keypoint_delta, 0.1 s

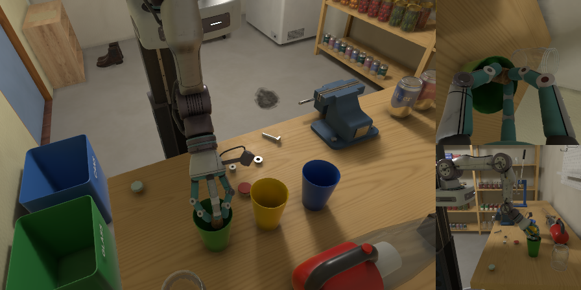R -36 484 312, 16 68 -72, -77 -37 -52, 15, tips 0 -17 123, 6 4 118, -16 9 123. Camera 609, -5 69 73, 100 7 0

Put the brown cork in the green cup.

R500502500504501502496497497t500497500i503502500m497502500
